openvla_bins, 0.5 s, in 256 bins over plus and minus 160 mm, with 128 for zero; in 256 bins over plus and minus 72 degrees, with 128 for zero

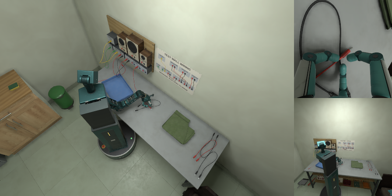R 25 93 1811, 35 78 52, -38 62 -69, 22, tips 0 -19 136, 17 10 137, -17 10 137. Base. Camera 1620, 0 -52 -86

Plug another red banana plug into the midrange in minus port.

131 136 133 128 128 128 39 128 128 128 128 128 128 128 128 128 128 128 128
